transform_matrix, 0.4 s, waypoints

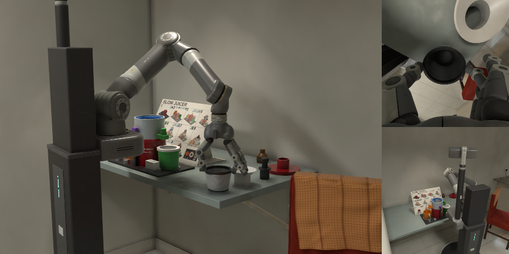R 361 -291 836, 0 0 -100, 63 -78 0, 97, tips 0 -64 176, 30 95 176, 0 56 178, -30 103 173. Base. Camera -757 -1759 1317, 55 82 -17, 83 -56 -1
matrix: 0.779 0.627 -0.002 0.361 0.627 -0.779 -0.001 -0.291 -0.002 0.000 -1.000 0.836; gripper: 0.097; thumb: 0.000 -0.064 0.176; index: 0.030 0.095 0.176; middle: 0.000 0.056 0.178; ring: -0.030 0.103 0.173
base: 0.000 0.000 0.000

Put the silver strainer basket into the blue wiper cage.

matrix: 0.785 0.620 -0.001 0.358 0.620 -0.785 -0.001 -0.169 -0.001 0.000 -1.000 0.935; gripper: 0.082; thumb: 0.000 -0.054 0.176; index: 0.030 0.095 0.177; middle: 0.000 0.042 0.177; ring: -0.030 0.107 0.170
